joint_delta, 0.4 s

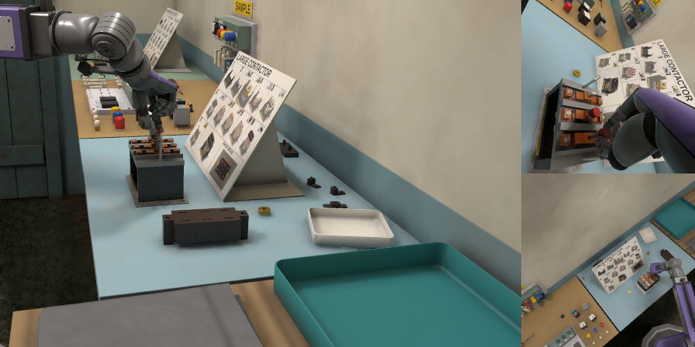R joints 8 92 21 37 -79 -92, 597 32 152, 20 -4 -98, 22 98 0, 0, tips 17 37 121, 15 64 122, 7 33 70, -8 29 64, -17 31 56. Torso joints 683. Base. Camera 894 -1112 479, -6 94 -34, 100 8 5

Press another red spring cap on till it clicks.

R495500503487503511500t500508497i501491498m500500500r500500499l500500501 B500500500
